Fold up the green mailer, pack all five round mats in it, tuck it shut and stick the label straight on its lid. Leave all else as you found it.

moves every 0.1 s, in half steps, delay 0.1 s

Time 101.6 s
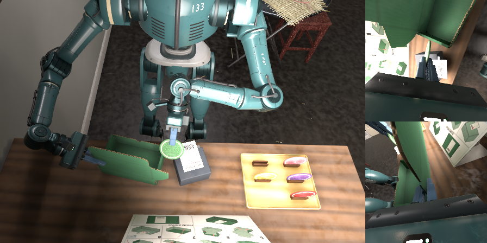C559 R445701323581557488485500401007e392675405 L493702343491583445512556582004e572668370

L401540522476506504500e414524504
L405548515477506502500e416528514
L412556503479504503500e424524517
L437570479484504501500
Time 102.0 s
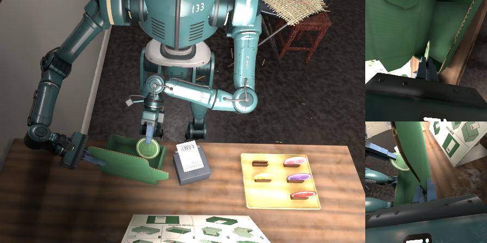C559 R445701323581557488485500401007e392675405 L474710346488573433513568572004e553673372

L465578457490504502500
L486566454
L494542466500502500516
L500520482
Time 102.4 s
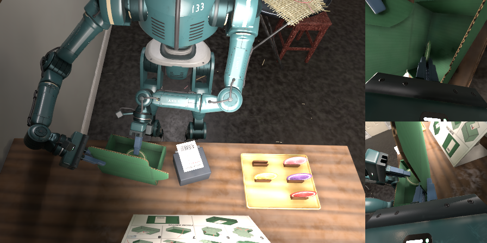C559 R445701323581557488485500401007e392675405 L467724339486568428513573567004e549676375

L501508494500500500500
L504502497
L503500499503500499500
L502502505515500496500
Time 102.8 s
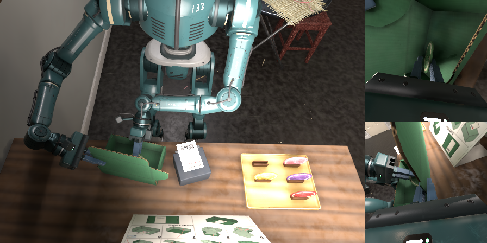C559 R445701323581557488485500401007e392675405 L467726337486569429514573567020e549676375

L504506511529498494500
L503510517536500495500
L504514520536500493500
L504516520536500493500
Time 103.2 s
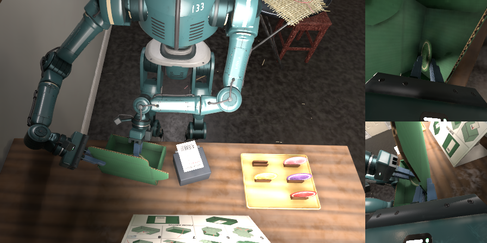C559 R445701323581557488485500401007e392675405 L467727340489582444517557580020e548675374

L503512517536500493500
L502510514536500493500
L501506512534500494500
L501502507521500497500
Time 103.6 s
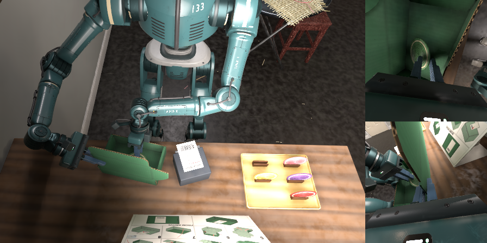C559 R445701323581557488485500401007e392675405 L468730344494596471519529594020e545674374

L501500503
hold
hold
L505456509498498499504
